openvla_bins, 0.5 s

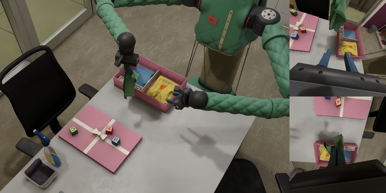R -89 -131 1658, -1 61 79, -96 -23 16, 2. L 138 5 1616, -50 -5 86, 66 -67 35, 42. Base. Camera 2324, 1 -61 -79

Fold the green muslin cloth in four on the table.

153 142 118 129 93 83 0 107 128 110 166 129 127 104 128 128 128
